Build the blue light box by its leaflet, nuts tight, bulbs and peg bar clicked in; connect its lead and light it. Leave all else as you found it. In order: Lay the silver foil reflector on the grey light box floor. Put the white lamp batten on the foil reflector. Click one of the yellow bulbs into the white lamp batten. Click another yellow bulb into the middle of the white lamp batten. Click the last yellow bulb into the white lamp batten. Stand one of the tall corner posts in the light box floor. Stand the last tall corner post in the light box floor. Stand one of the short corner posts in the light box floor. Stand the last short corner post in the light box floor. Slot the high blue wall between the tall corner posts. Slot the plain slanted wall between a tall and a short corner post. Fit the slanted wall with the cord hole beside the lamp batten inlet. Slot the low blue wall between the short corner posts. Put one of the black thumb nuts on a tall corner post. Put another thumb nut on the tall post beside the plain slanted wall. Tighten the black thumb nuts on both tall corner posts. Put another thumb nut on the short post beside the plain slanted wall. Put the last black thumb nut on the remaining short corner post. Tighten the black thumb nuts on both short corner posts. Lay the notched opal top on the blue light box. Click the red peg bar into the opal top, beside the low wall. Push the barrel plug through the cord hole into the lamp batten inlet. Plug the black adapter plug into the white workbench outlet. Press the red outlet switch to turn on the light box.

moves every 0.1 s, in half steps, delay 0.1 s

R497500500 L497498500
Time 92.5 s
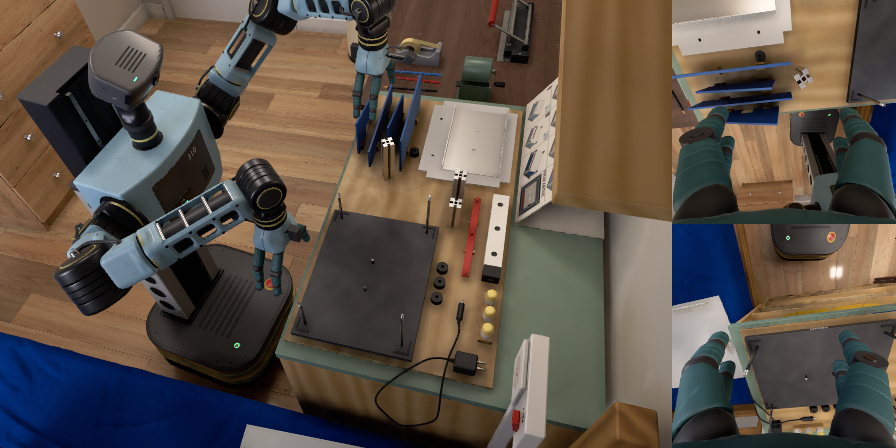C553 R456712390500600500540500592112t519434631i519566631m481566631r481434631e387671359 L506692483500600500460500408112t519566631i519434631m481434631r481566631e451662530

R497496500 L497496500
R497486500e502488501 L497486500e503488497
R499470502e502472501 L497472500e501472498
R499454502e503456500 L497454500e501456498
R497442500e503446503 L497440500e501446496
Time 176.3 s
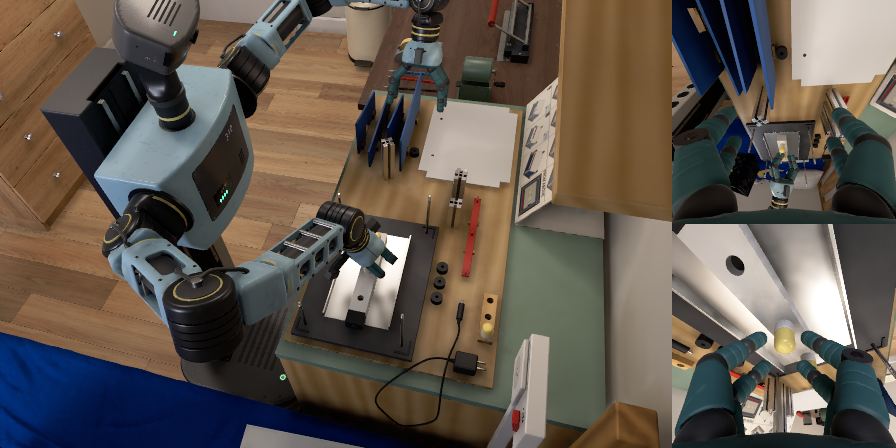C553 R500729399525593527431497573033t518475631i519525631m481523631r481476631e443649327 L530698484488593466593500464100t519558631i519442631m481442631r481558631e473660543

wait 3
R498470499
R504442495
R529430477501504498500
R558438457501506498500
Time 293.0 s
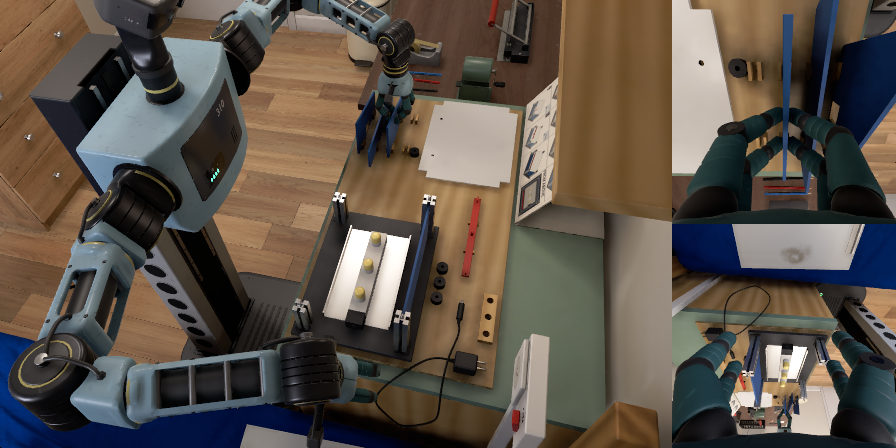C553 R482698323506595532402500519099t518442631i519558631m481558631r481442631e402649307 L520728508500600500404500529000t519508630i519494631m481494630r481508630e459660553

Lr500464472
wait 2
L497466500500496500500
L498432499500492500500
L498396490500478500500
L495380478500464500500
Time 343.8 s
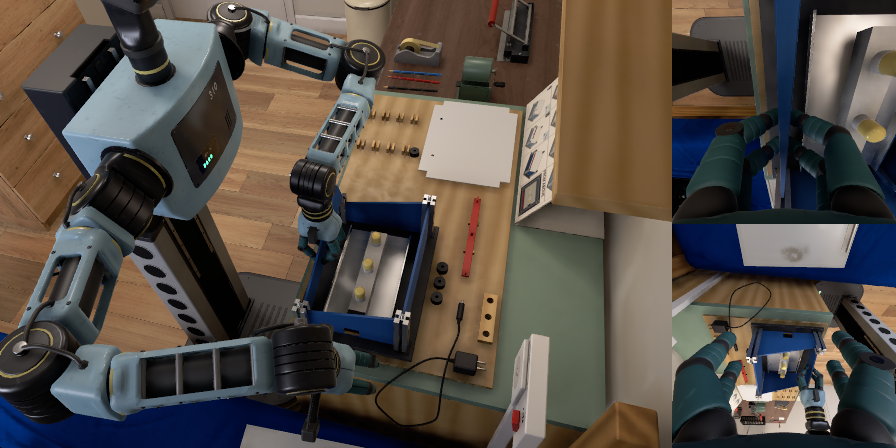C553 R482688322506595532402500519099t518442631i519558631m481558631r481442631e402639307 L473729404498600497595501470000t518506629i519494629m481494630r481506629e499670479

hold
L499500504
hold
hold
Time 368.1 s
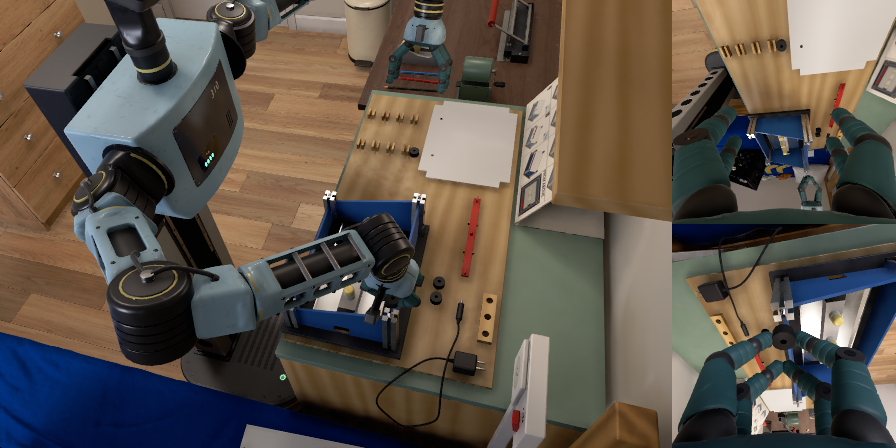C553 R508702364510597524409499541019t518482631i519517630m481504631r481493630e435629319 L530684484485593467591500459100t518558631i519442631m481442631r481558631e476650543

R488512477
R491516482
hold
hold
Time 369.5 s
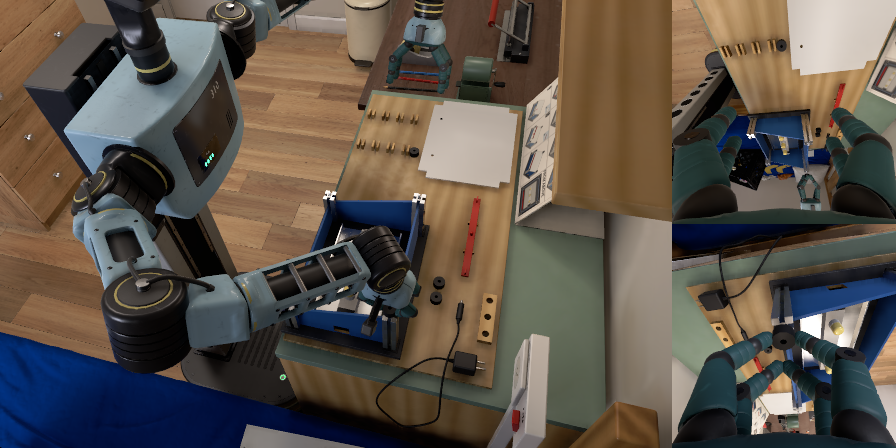C553 R507705361510597524409499541019t518482631i519517630m481504631r481493630e433631317 L530684484485593467591500459100t518558631i519442631m481442631r481558631e476650543

R498510499
R498510499
R497512500
R497512500
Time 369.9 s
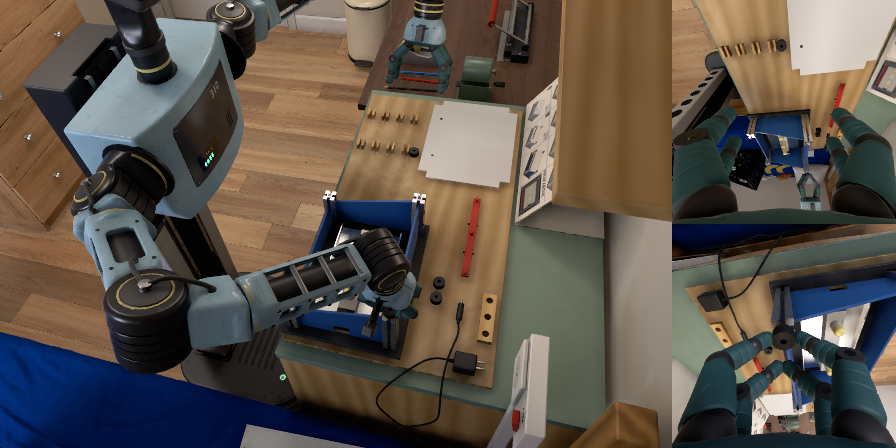C553 R507706361510597524409500541019t518482631i519517630m481504631r481493630e434631318 L530684484485593467591500459100t518558631i519442631m481442631r481558631e476650543

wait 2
Rt500507498i499490497m500489495r500511495
Rt500509497i499487496m500487493r500513494
Rt500510496i499485494m500484491r500516492
Rt500512496i499482493m500482490r500518491
R497502500t500513495i499479491m500479488r500521488 L497496500t500494500i500506500m500506500r500494500
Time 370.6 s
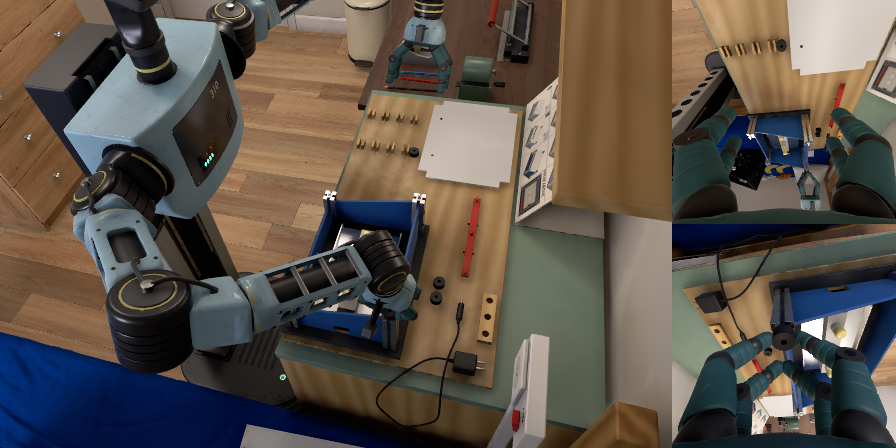C553 R507708361510597524409500541018t518483630i519517630m481504630r481493630e434632318 L530684484485593467591500459100t518558631i519442631m481442631r481558631e476650543

Rt500514494i499478490m500478487r500522487 L494488501500502500500t500488500i500512500m500512500r500488500
Ri499478490 L493488502501506498500t500488500i500512500r500488500
Ri499478490m500479487 L491524505507526495500t500488500i500512500m500511500r500488500
L489570507512546492500t500488500i500512500m500511500r500488500
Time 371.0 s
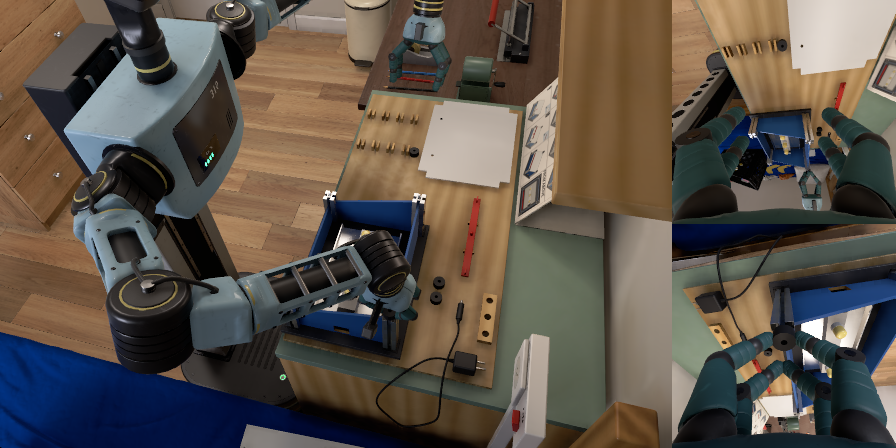C553 R507708361510597524409500541017t518484630i519517630m481504630r481493630e434632318 L530683485485593468590500457077t518546631i519453631m481453631r481547631e476650543

L489598507516562490500t500488500i500512500m500511500r500488500
L489604507519570487500t500488500i500512500m500511500r500488500
L488598506517572483500t500488500i500512500m500512500r500488500
L488594506515572481500t500495500i500510500m500512500r500490500
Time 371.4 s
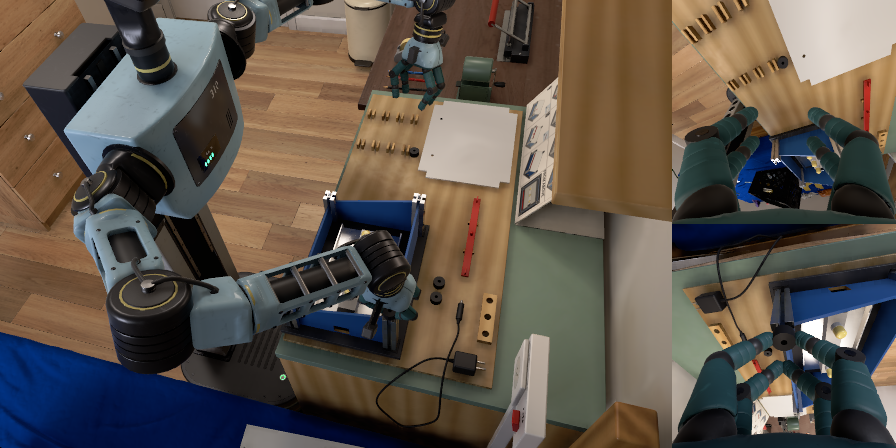C553 R507708361510597523409500541017t518483630i519517630m481504630r481493630e434632318 L528699486482597482571500429048t518531631i519467631m481465631r481533631e477653542

L488592506512572479500t500496500i500505500m500505500r500495500
L488592506511574480500t500499500i500501500r500499500
L487596507508572478500t500493499i500508498m500508498r500492498
L487598507505570478500t500499500i500501500m500502500r500499500
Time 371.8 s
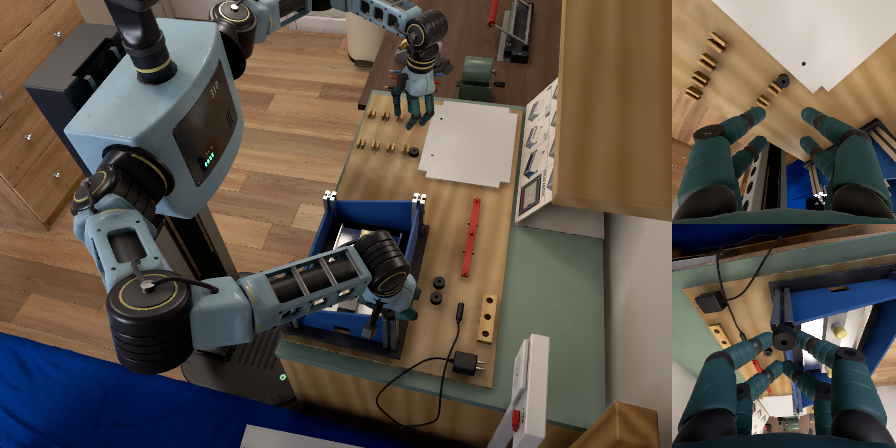C553 R507708361510597524409500541017t518483630i519517630m481504630r481493630e434632318 L527717488489599496530500405034t518524631i519475631m481474631r481525631e477657542

L487598507504562480500i500501500m500502500r500499500
L488592508501550483500
L492576506502532488500
L493556505
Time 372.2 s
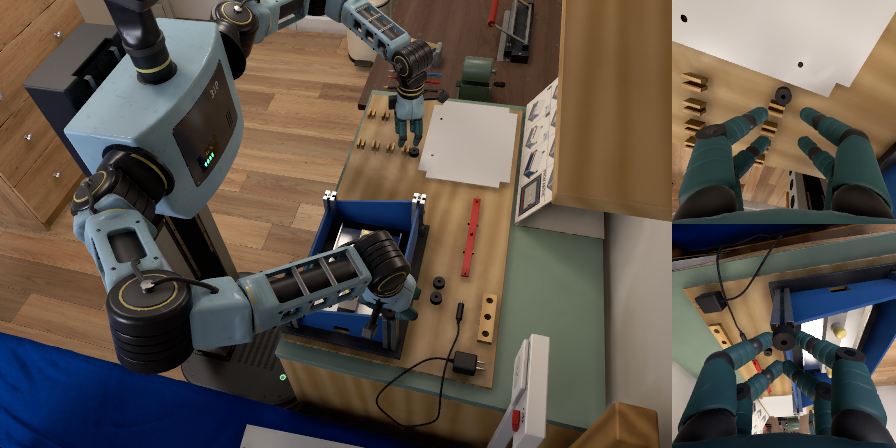C553 R507708361510597524409500541017t518483630i519517630m481504630r481493630e434632318 L525731489498600500502500400032t518524631i519476631m481476631r481524631e475659543

L496534502
L497516500
hold
hold
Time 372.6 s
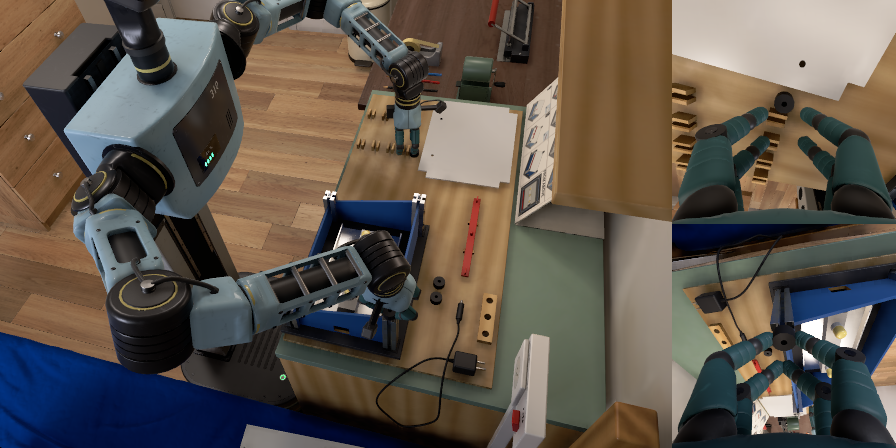C553 R507708361510597524409500541017t518483630i519517630m481504630r481493630e434632318 L525737489500600500497500400033t518524631i519476631m481476631r481524631e475661543

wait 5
Ri499478490
Ri499478490 L500500500
Ri499478490
Ri499478490
Ri499478490
Ri499478490 L497498500
Ri499478490
Ri499478490 L498506499
Ri498478490 L500520500
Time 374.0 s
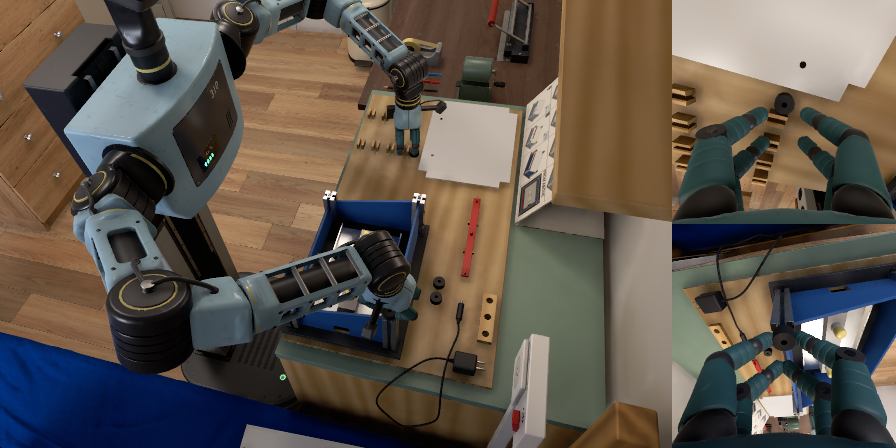C553 R507708361510597524409500541017t518483630i519517630m481504630r481493630e434632318 L525737489500600500498500400033t518524631i519476631m481476631r481524631e475661543

Ri498478490 L501532498
Ri498478490 L500534500
Ri498478490 L498526499
Ri498478490
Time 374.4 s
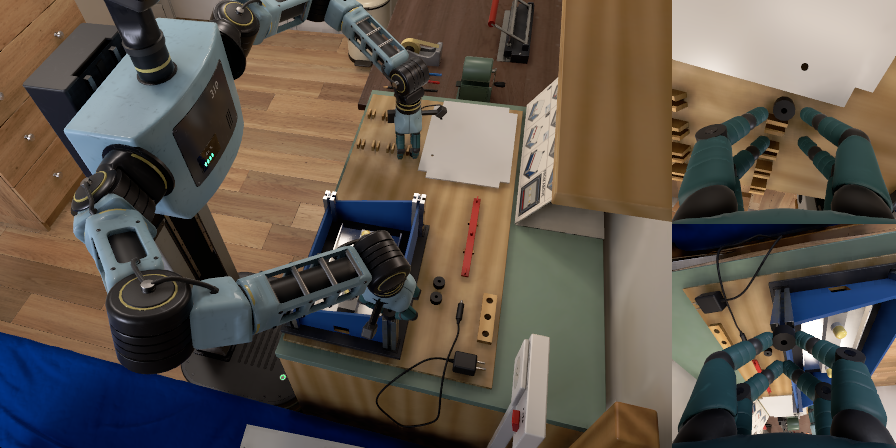C553 R507708361510597524409500541017t518483630i519517630m481504630r481493630e434632318 L526741489499600500498500400033t518524631i519476631m481476631r481524631e475662542

Ri498478490
Ri498478490
Ri498478490
Ri498478490
Ri498478490 Lt500495500i500505500m500505500r500495500
Ri498478490
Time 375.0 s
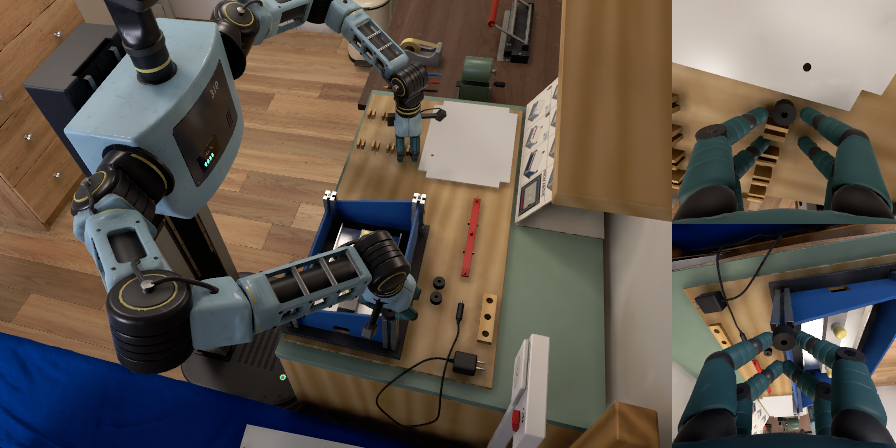C553 R507708361510597524409500541017t518483630i519517630m481504630r481493630e434632318 L526743489500600500498500400032t518524631i519476631m481476631r481524631e475663541

Ri498478490 Lt500495500i500505500m500505500
Ri498478490 Lt500495500i500505500m500505500r500495500
Ri498478490 Lt500495500i500505500m500505500
Ri498478490 Lt500499500i500499500m500505500r500496500
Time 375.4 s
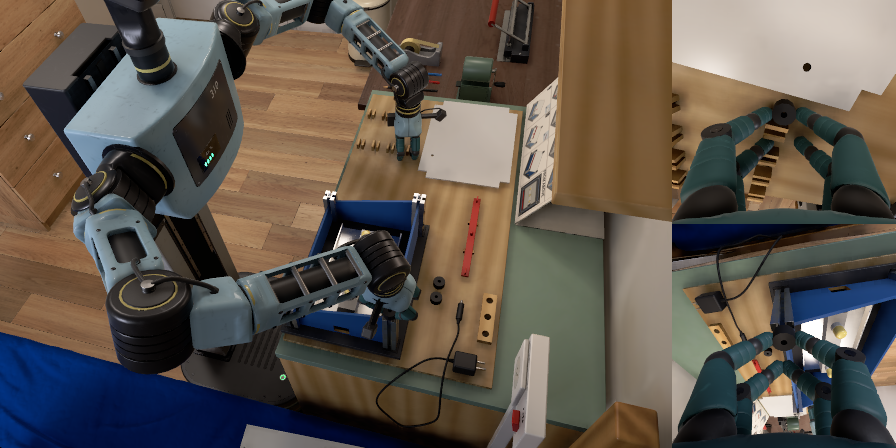C553 R507708361510597524409500541017t518483630i519517630m481504630r481493630e434632318 L526743489500600500498500400022t518519631i519481631m481481631r481519631e475663541

Ri498478490 Li500499500m500505500r500495500
Ri498478490 Lm500505500
Ri498478490 Lm500505500r500495500
Ri498478490 Li500501500m500505500r500495500
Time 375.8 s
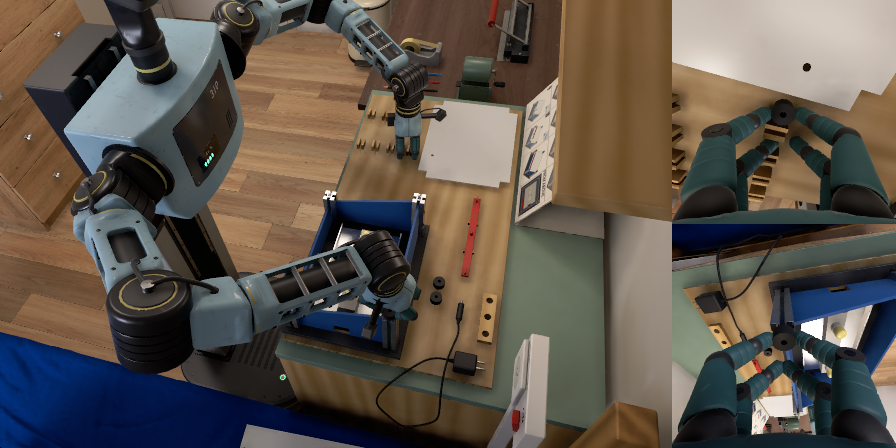C553 R507708361510597524409500541017t518483630i519517630m481504630r481493630e434632318 L526743489500600500498500400022t518518631i519480631m481488631r481513631e475663541

Ri498478490 Lm500505500r500495500
Ri498478490 Lm500505500r500495500
Ri498478490 Lm500505500r500495500
Ri498478490 Lt500496499i500505499m500504499r500497499
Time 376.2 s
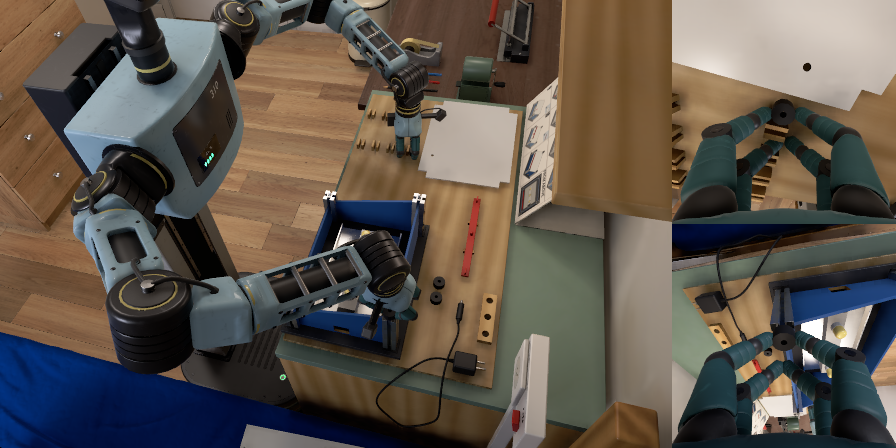C553 R507708361510597524409500541017t518483630i519517630m481504630r481493630e434632318 L526743489500600500498500400022t518518631i519480632m481492631r481508631e475663541

Rt501513495i498478490 Lt500492497i500512496m500509495r500492496
Ri498478490 Lt500488495i500518493m500516491r500486492
Ri498478490 Li500518493m500516491r500485492
Ri498478490 Lt500489496i500518493m500516491
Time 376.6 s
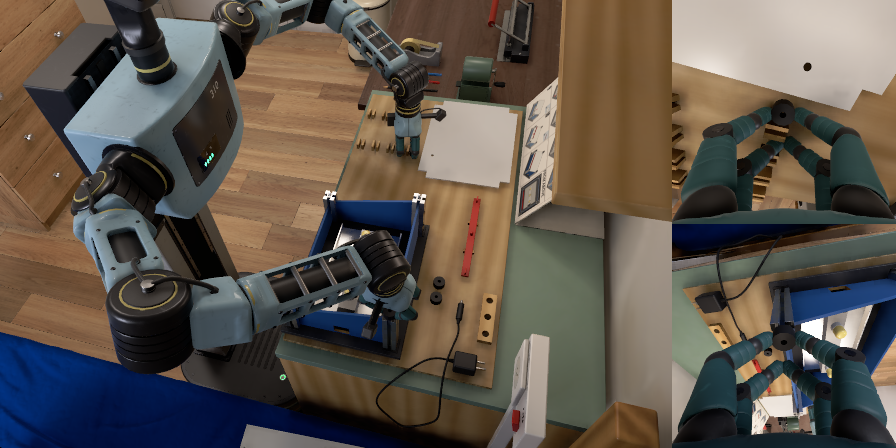C553 R507708361510597524409500541017t519483630i519517630m481504630r481493630e434632318 L526743489500600500498500400018t518516631i519482631m481494631r481506630e475663541

Ri498478490
Ri498478490
Ri498478490
Ri498478490
Ri498478490
Ri498478490 L498482499
Ri498478490 L498454499
Ri498478490 L498420499t500489496i500520492m500517491r500485492
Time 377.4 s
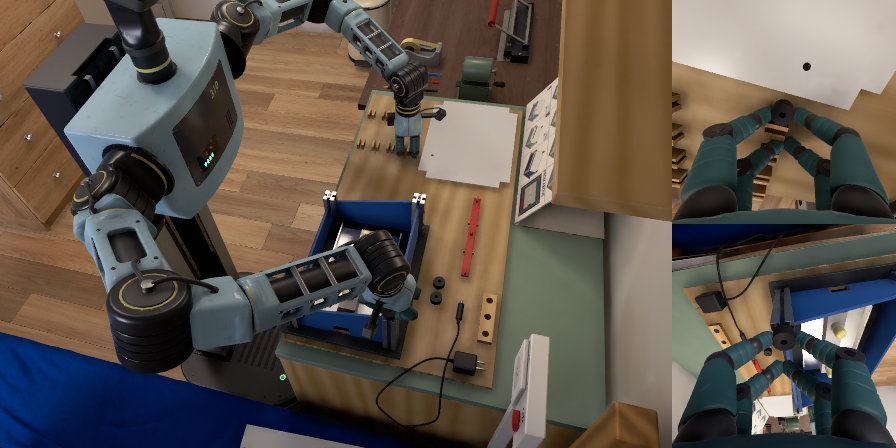C553 R507708361510597524409500541017t519483630i519517630m481504630r481493630e434632318 L526742489500600500498500400018t518515630i519482631m481494631r481505630e475663542

Ri498478490 L497392500t500487495i500522490m500519489r500483490
Ri498478490 L498374496500486500500t500486495i500524489m500521488r500481489
Ri498478490 L499368489500458500500t500485494i500525488m500522487r500480488
Ri498478490 L500378474500428500500
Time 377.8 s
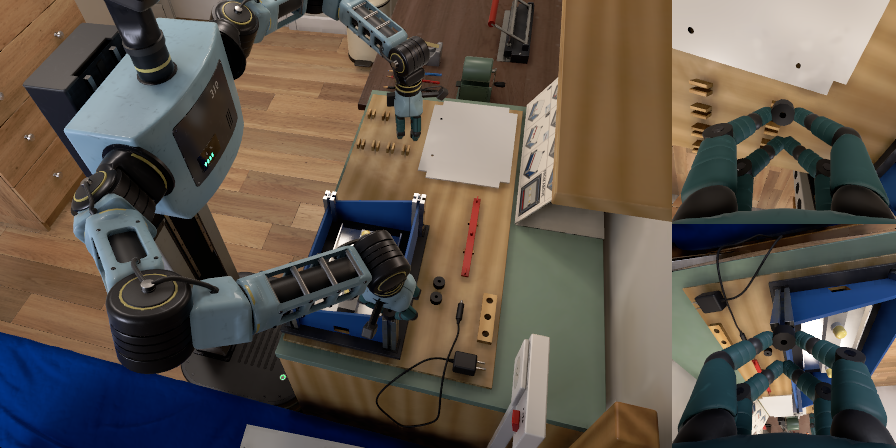C553 R507708361510597524409500541017t519483630i519517630m481504630r481493630e434632318 L526725489501600500501500400017t518515630i519482631m481495630r481505630e474658544

Ri499478490 L503396456499406502500e528486482
Ri499478490 L504420438499394502500e543494466
Ri499478490 L507444425500390503500e554498456
Ri499478490e502498501 L508464421500390503500e557506449
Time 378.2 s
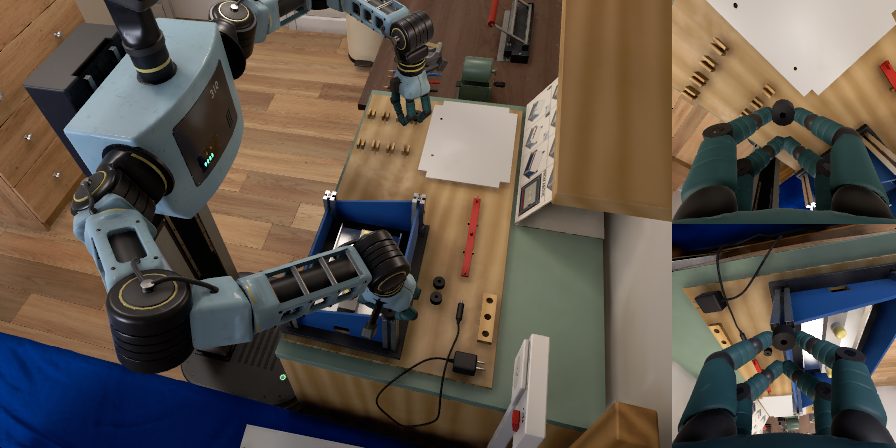C553 R507708361510597523409500541017t519483630i519517630m481504630r481493630e434632318 L527707480501600499558499418017t518515630i519482631m481495630r481505630e479655540

L507478418499390502500
L507486418500390500500
L506494420500390500500
L508494421500390500500
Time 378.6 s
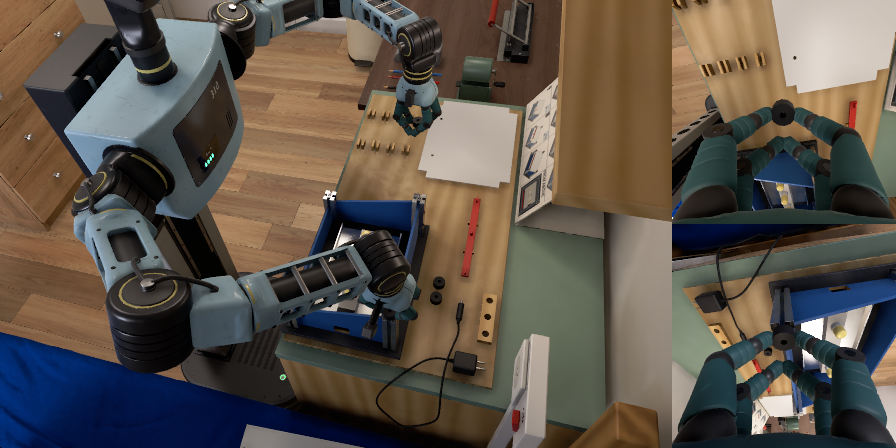C553 R507708361510597524409500541017t519483630i519517630m481504630r481493630e434632318 L528704468500600500592500461017t518515630i519482631m481495630r481505630e485657534

L508494421498390499500
L508494421498390499500
L507494418498390499500
L509494417498390499500
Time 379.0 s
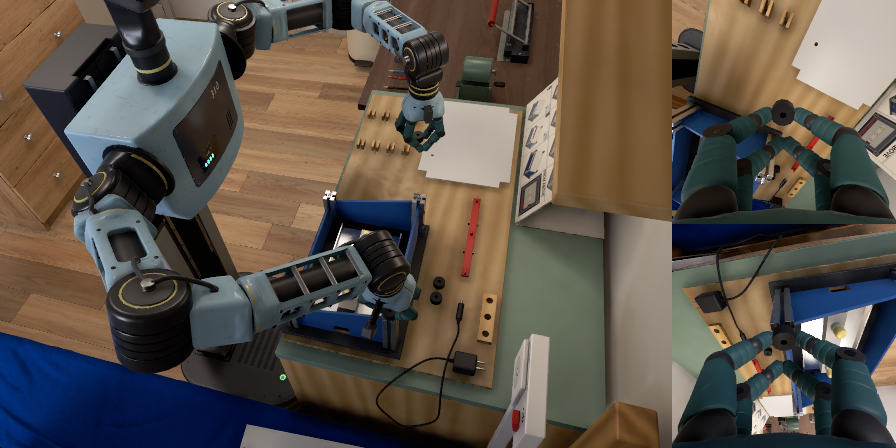C553 R507708361510597524409500541017t519483630i519517630m481504630r481493630e434632318 L530704455500600500597500523017t518515630i519482631m481495630r481505630e492659523

L507494415498390499500
L508494411498392499500
L509494407498392499500
L509494407498400499500
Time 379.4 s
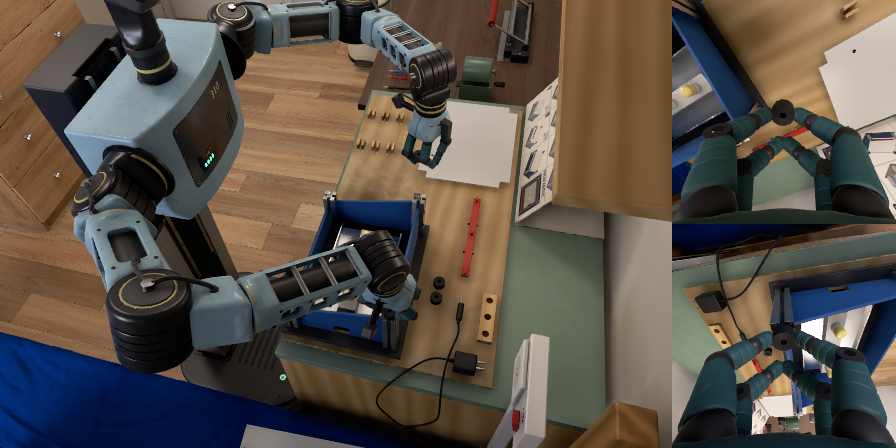C553 R507708361510597524409500541017t519483630i519517630m481504630r481493630e434632318 L532703441501600500566500575017t518515630i519482631m481495630r481505630e498660511

L506494410498412499500
L506496423498432499500
L504500441498452499500
L503502461498472499500
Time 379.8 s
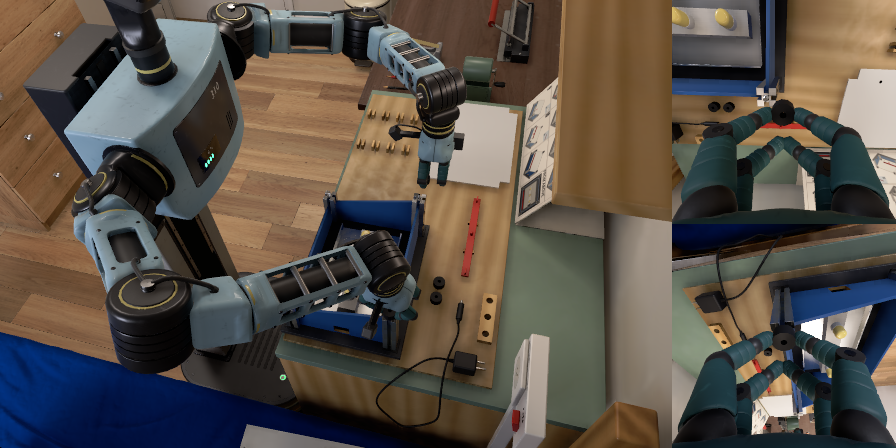C553 R507708361510597524409500541017t519483630i519517630m481504630r481493630e434632318 L533702425501600500520500598017t518515630i519482631m481495630r481505630e501661494

L501502480498486499500
L500500490498494499500t500488495i500522490m500519489r500483490
L500500497t500492498i500514495m500512494r500490495
Lt500494498i500512496m500509495r500492496
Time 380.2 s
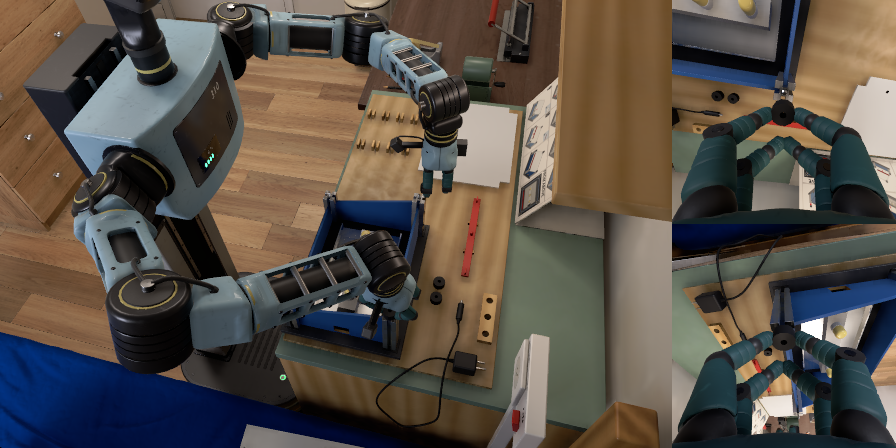C553 R507708361510597524409500541017t519483630i519517630m481504630r481493630e434632318 L534703423501600500514500599017t518516630i519482631m481495631r481505630e501661492

hold
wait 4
L496500502
hold
hold
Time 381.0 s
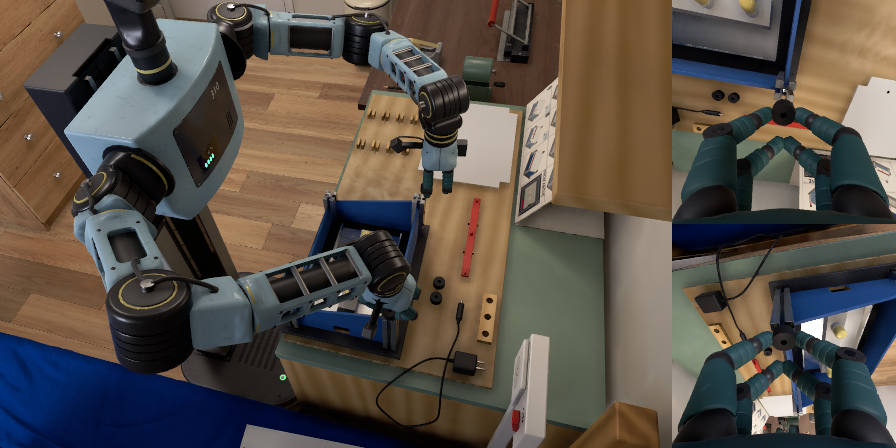C553 R507708361510597524409500541017t519483630i519517630m481504630r481493630e434632318 L534703423501600499514500599018t518517631i519482631m481494630r481506630e501661492

hold
L488502506
L478508508
L477512507
L482516503
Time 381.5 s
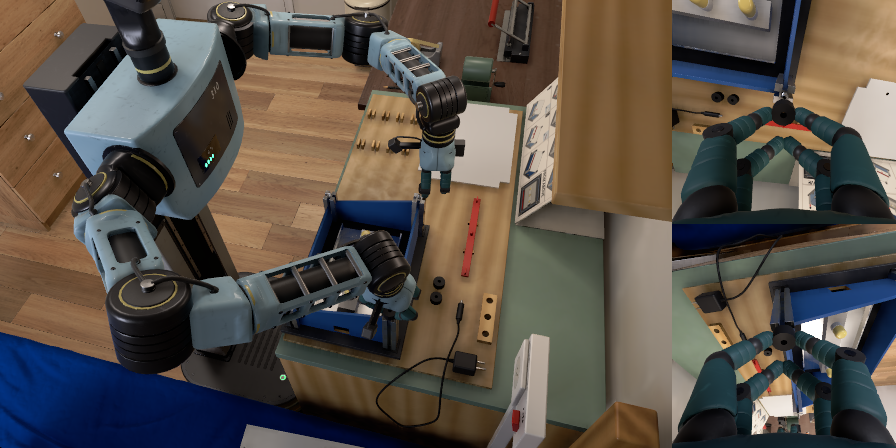C553 R507708361510597524409500541017t519483630i519517630m481504630r481493630e434632318 L532703423501600499514500599018t518517631i519482631m481494630r481506630e501661493

L490512502
hold
hold
hold
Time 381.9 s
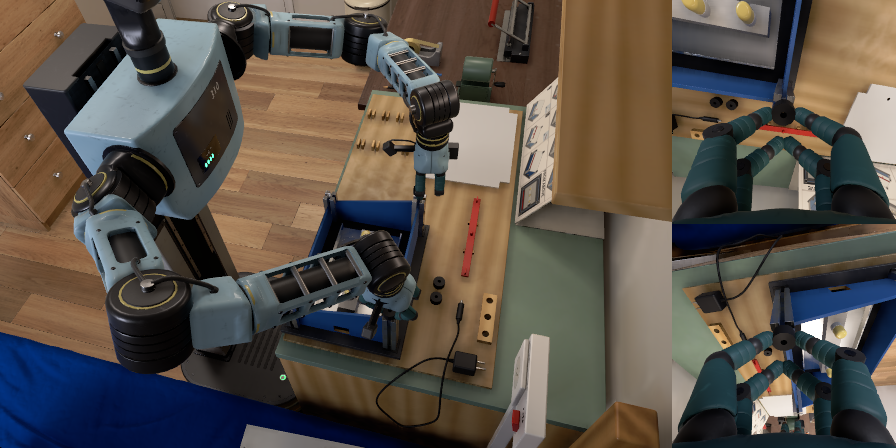C553 R507708361510597524409500541017t519483630i519517630m481504630r481493630e434632318 L530706424501600499514500599018t518517631i519482631m481494630r481506630e501663494

hold
L497502500
L497506500
L497510500
L498512499
L498512499
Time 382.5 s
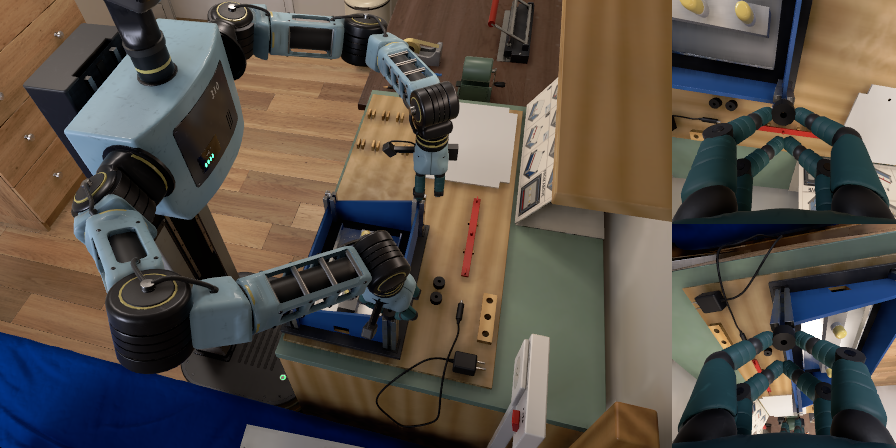C553 R507708361510597524409500541017t519483630i519517630m481504630r481493630e434632318 L530706424501600499514500599018t518517631i519482631m481494630r481506630e501663494

L497510500
L497508500
hold
Lt500492498i500513496m500511495r500490496
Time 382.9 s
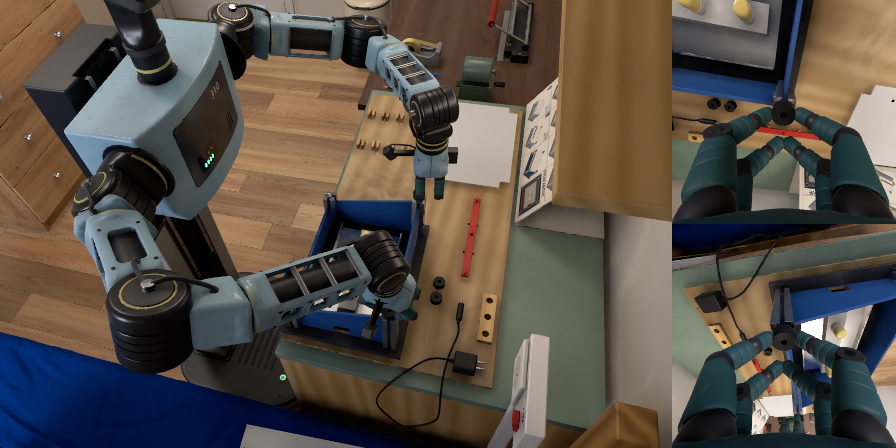C553 R507708361510597524409500541017t519483630i519517630m481504630r481493630e434632318 L530708424501600499514501599018t518517631i519482631m481494630r481506630e501664494

Rt499513495i501477489 Lt500490497i500516494m500513493r500488494
Ri501477489 Lt500489496i500518493m500516492r500486493
Ri501478489 Lt500487495i500520491m500518490r500483491
Rt500507498i501488496m500489495r500511495 Lt500493498i500510497m500509496r500491496
R497502500500498500500t501500500i500500501m500499500r500499500 Lt500501500i500499500m500499500r500501500
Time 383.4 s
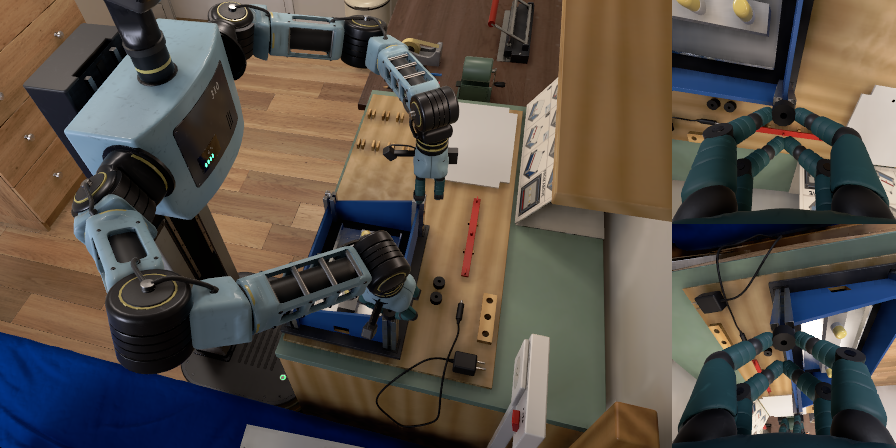C553 R507708361510597524409500541017t518483630i519517630m481504630r481493630e434632318 L530709424501600499514500599018t518516631i519483631m481495630r481505630e501664494

R497502500497488500500t501498500i500502500m500502500r500498500 Lt500502500i500497500m500497500r500502500
R496502502496472502500t500496500i500504500m500504500r500496500 L499500502500498500500t500504500i500496500m500496500r500504500
R492502504492444501500t500492500i500508500m500514500r500487500 L499498502500496500500t500509500i500491500m500485500r500515500
R488500506484408500500t500492500i500509500m500517500r500486500 L499498502502494501500t500509500i500493500m500485500r500515500
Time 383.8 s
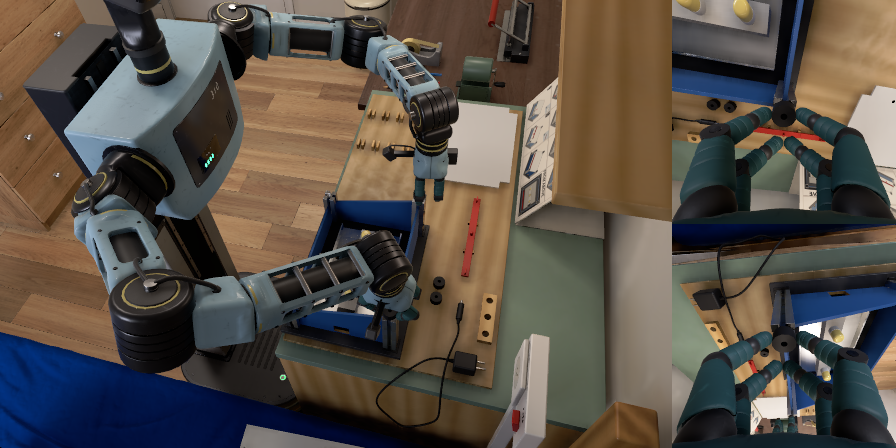C553 R507708360507597523405499533025t519480630i519521631m481507631r481490631e435632318 L530709423501600499513500599025t518520631i519479631m481491631r481509630e501664494

R483498505478382498500t500498500i500504500m500514500 L497496503502494501500t500503500i500499500m500488500r500512500
R481500505475366495500t500501501i500499500m500508500e531496522 L497498503502492501500t500499500
R479500501476362491500e520492516 L499498504500492500500i500502500
R480500496479360488500m500502500 L499498502500492500500
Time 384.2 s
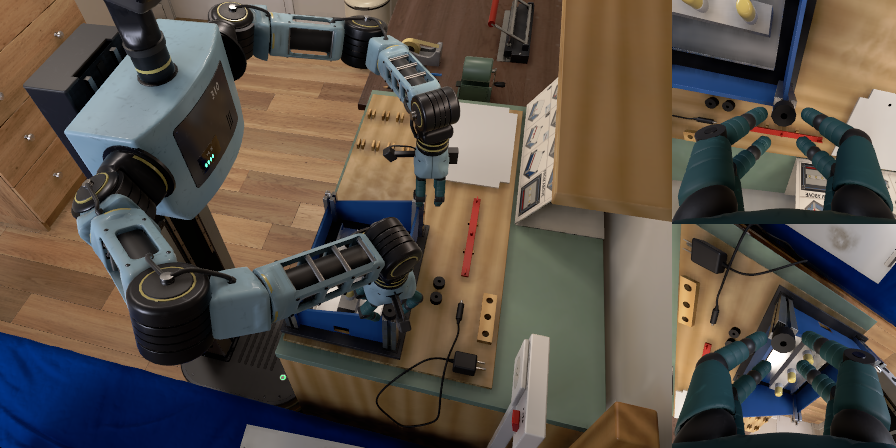C553 R504708361497599513405501468034t519475631i519526631m481523631r481477631e439632321 L530708424500600500509500600033t518525631i519476631m481477631r481523630e501664494

R479500491483360486500r500499500 L499498502500492500500
R483500486487362487500 L499498502500492500500
R487500481495362491500 L499498502500492500500
R492500481497360495500e488508490 L499498502500492500500
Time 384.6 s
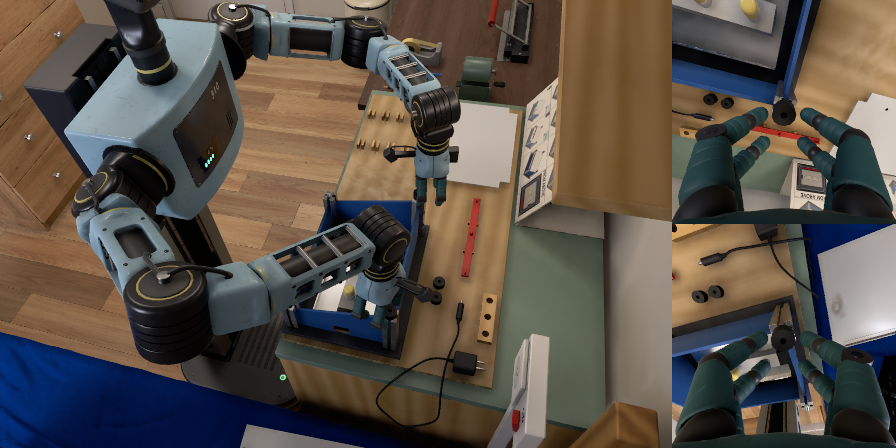C553 R501708358500600501466501406032t519476631i519524631m481524631r481476631e438633320 L530708424500600500504500600033t518525631i519476631m481476631r481523631e501664494

R496500479498360499500e489506491 L497498503500494500500
R502498478498360499500 L497498503500494500500
R506498479500360500500 L497498503500492500500
R510498482500360500500 L497500503500492500500
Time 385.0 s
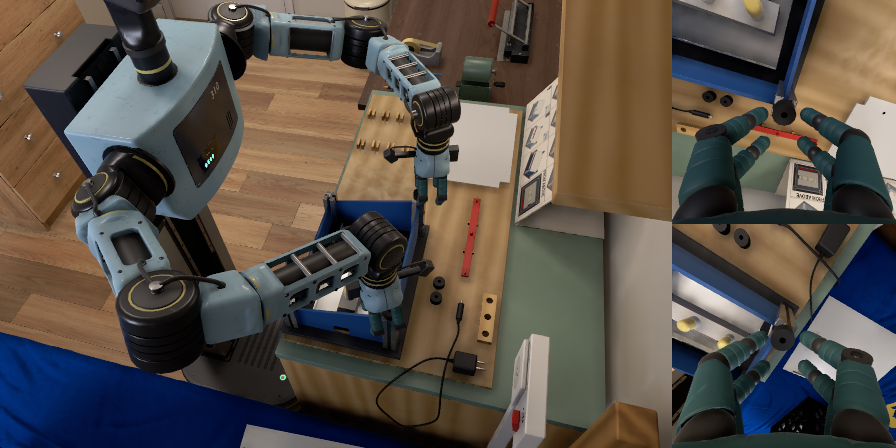C553 R501709355500600500535500406032t519476631i519524631m481524631r481476631e436633319 L530708424500600500501500600033t518525631i519476631m481476631r481523631e501664494

R514500486500360500500 L499500502500492500500
R517500488500360500500e513510506 L499500502500492500500
R518500494498360499500e516508508 L499498504500492500500
R520498498500360497500e514502509 L499498504500492500500
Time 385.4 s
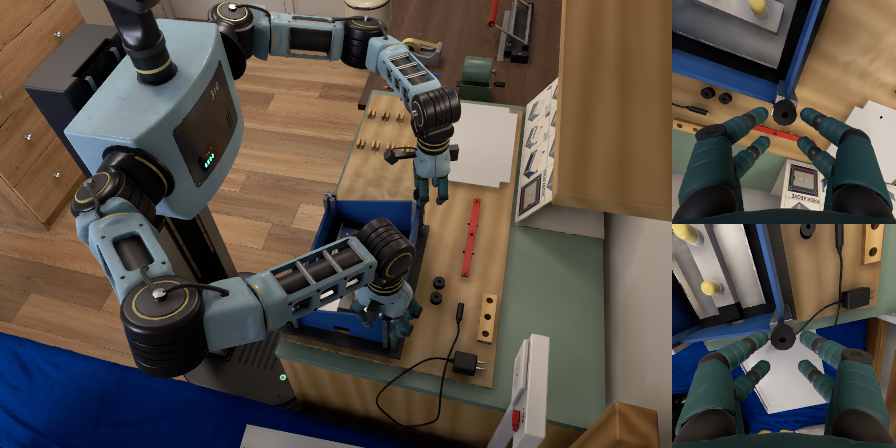C553 R504709352500600500592500461032t519476631i519524631m481524631r481476631e437636318 L530708424500600501496499600033t518525631i519476631m481476631r481523631e501664494

R516498500500384497500e512504507
R510498500500426500500e511506506
hold
hold
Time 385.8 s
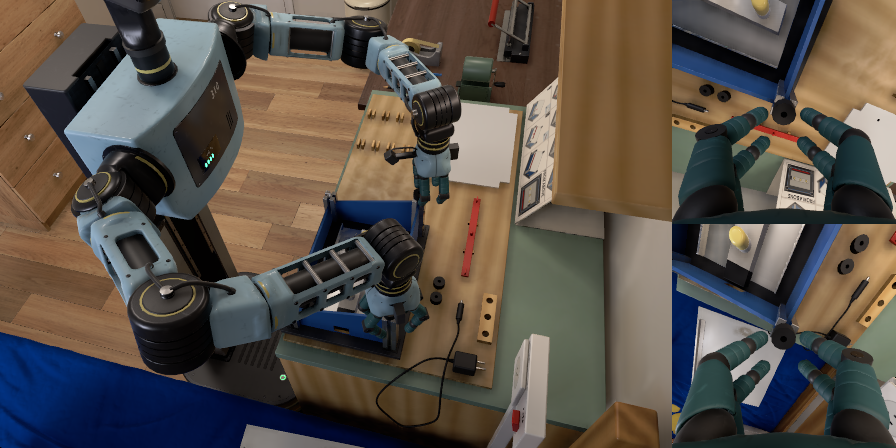C553 R506709352500600501598500520032t519476631i519524631m481524631r481476631e438636319 L530708424500600501493499600033t518525631i519476631m481476631r481523631e501664494

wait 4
R497498503
hold
hold
hold
R497498503t500505500i500496500m500495500r500504500 L497500500498502499500t500495500i500505500m500504500r500496500
R497498503498506499500 L497500500498506499500
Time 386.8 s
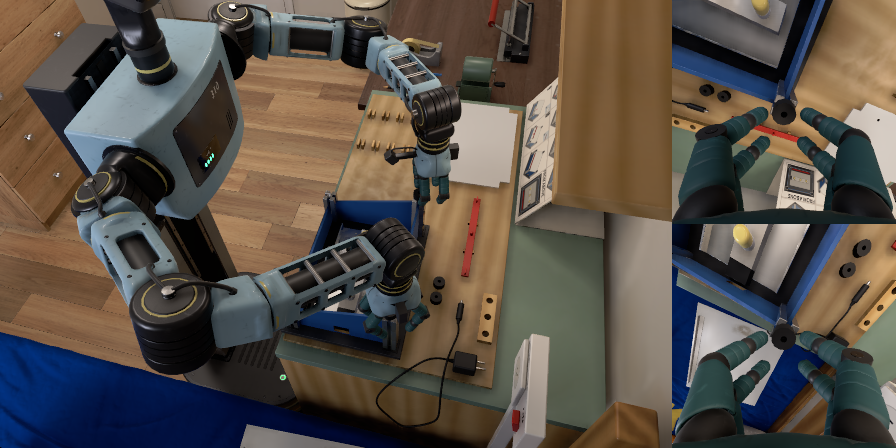C553 R506708352500600500598500522032t519476631i519524631m481524631r481476631e439637319 L530708424500600501493499600033t518525631i519476631m481476631r481523631e501664494

R495496503498520499500t500506500i500496500m500495500r500504500 L497500497498520499500t500495500i500505500m500504500
R493498502498540499500i500496500m500496500r500504500 L497500495500540500500t500496500i500504500m500504500r500496500
R486498501500572500500t500503499m500497499r500503499 L495500491500574500500t500497499i500505499m500504499r500496499
R482500503500604500500t500506497i500492497m500492497r500508497 L493500487500606500500t500493497i500512496m500511496r500489497
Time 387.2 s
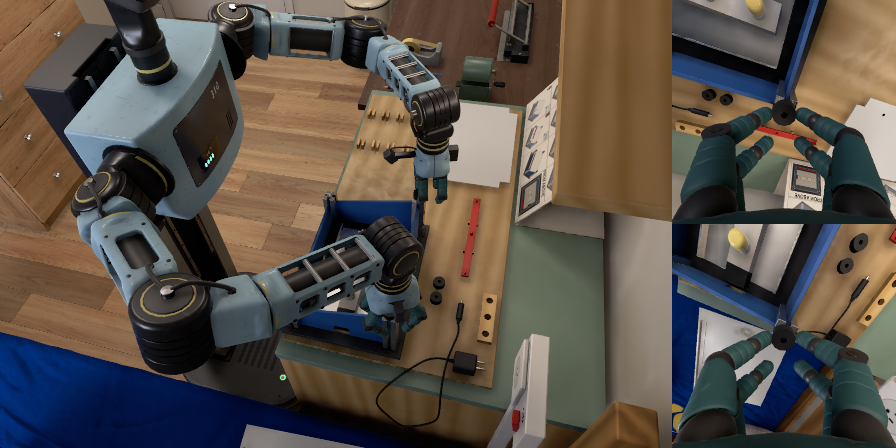C553 R506708353500600500599500512022t519481632i519520631m481519631r481480631e439636319 L530708424500600500503500600022t518519631i519481631m481481631r481519630e501664494

R479500506500626500500t500511495i500486494m500485494r500514494e494492498 L490500484500628500500t500488495i500518492m500517493r500484493
R480498512501634498500t500512495i500483493m500484493r500515494e493484499 L485498483500636500500i500518493m500515494r500485494
R482496516501638498500t500513496i500483494m500488495r500512496 L481498485500640500500t500488496i500519492m500510496
R483496517501638498500 L479498488500640500500i500518493m500505498r500495498
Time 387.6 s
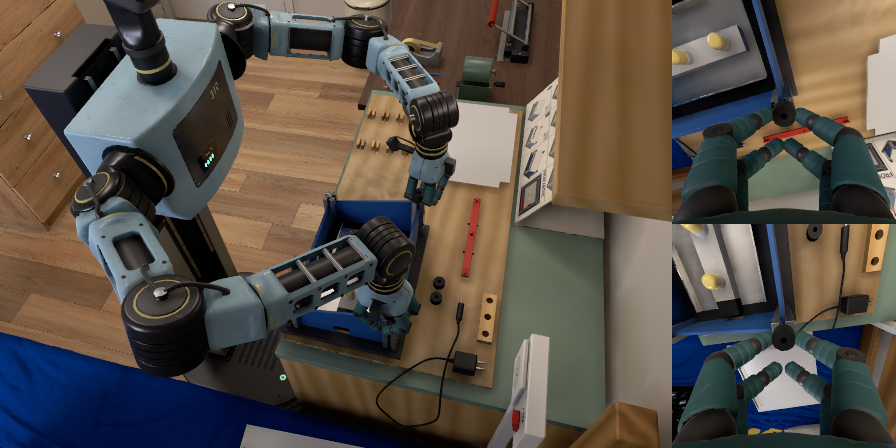C553 R503709353501600500582499442018t518483630i519517630m481506626r481493626e437634318 L529709421500600500571500571018t518517630i519483630m481494626r481506626e501662492

R488496521502640501500m500495498r500505498 L478498492500642500500t500489497i500517494m500504499r500496499
R492498522502640501500t500510497i500485495m500497499r500503499 L477498497500642500500i500515494m500503499r500497499
R495498525500640500500t500508497i500488496m500499500r500500501e510486510 L476498501500640500500t500490497i500514495m500502500r500498500
R499498523501638498500t500506498i500491497m500502501r500497501e513484513 L477498507500640500500t500492498i500512496m500500501r500500501
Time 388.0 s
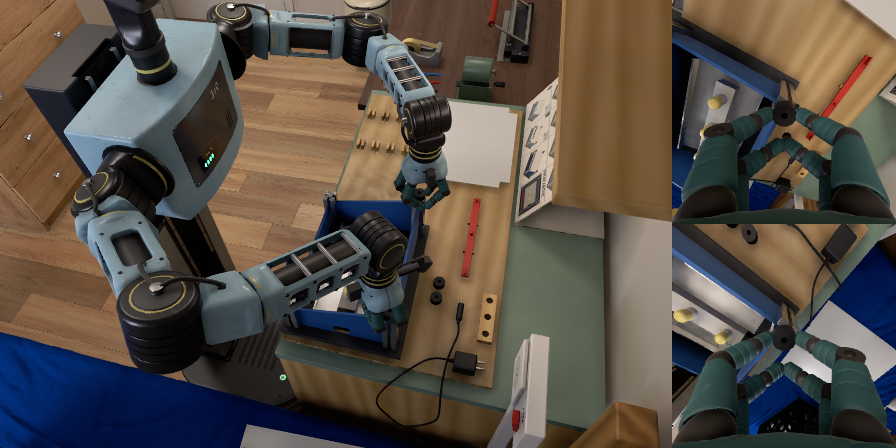C553 R501708356500600500525500403018t518483631i519518630m481506627r481493627e437634319 L526708419500600500600500508018t518517631i519483631m481494627r481507627e501661492

R504498524501638498500t501504499i500494498m500505502r500495502 L478498511500640500500t500494498i500509497m500497501r500503501
R508498522500638500500t501503499i500495498m500506502r500494501 L480498515500642500500t500496499i500507498m500495502r500505502
R512498520500638500500t501502499i500496499m500506502r500494502 L483498517500642500500t500497499i500505498m500494502r500506502
R515498517500638500500i500496499 L486498520500640500500t500498500i500504499m500494502r500506502
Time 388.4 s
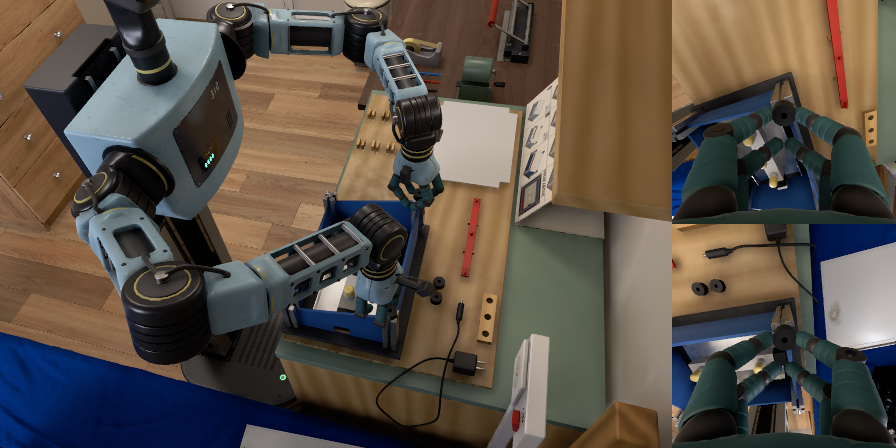C553 R502708360500600500449500414020t519483631i519519631m481510628r481489628e439631321 L522708421501600500575500433019t519517631i519482631m481491628r481509628e502660494

R517498511501638498500t500504499i500492498m500499500r500501500e520488519 L491500524502640501500i500503499
R519498508501640498500t500508497i500487495m500493497r500507497e519486521 L495500525502640501500i500504499
R519498505500640500500t500509497i500484494m500490496r500510496e519486521 L498500524500642500500t500498499
R520498501500638500500t500510497i500485495e519488521 L504500524500642500500m500499500r500501500
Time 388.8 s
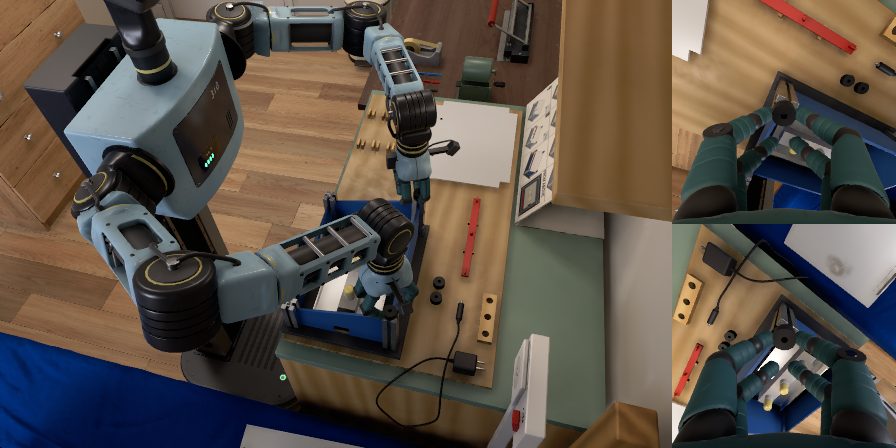C553 R504708362500600500403500476019t519483631i519518631m481511629r481488629e442629324 L521708424500600500504500400020t519518631i519482631m481486630r481515630e501658498

R518498497500638500500t500508498i500487496m500497500r500503500 L508498522500642500500m500499500
R519498492500638500500t500507498i500489497m500501501r500500501 L512498520500640500500t500496499i500507498m500502499r500498499
R514498489500638500500t500506498i500491497m500503501r500497501 L516498515500640500500t500493498i501511496m500506498r500494498
R513498484500638500500t500505499i500494498m500504502r500496502e506508502 L518500512500640500500t500492497i501513495m500508497r500492497
